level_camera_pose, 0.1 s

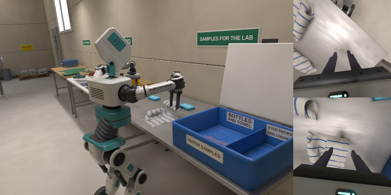R 187 576 1662, -12 99 -7, 47 0 -89, 77. L -154 506 1991, 0 100 0, -98 0 21, 42. Base. Camera 687, -2 28 96, 100 7 0
R547644665488599493547500411077 L461627748500600500402500521042 B500500500

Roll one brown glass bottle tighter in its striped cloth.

R547645665489599494547500412051 L461627738500600500404500526050
